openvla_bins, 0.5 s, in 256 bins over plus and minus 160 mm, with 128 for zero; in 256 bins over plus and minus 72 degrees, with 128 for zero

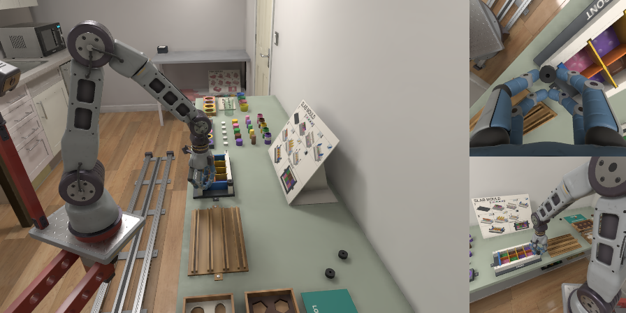R -120 105 1100, 0 86 50, 58 -41 70, 23, tips 18 -19 147, 18 20 147, -18 7 143, -18 -7 143. Base. Camera 708, -1 -86 -50

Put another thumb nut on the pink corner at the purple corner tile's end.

125 127 131 128 123 125 65 128 124 127 128 131 128 128 132 128 128 124 128 128 128 128
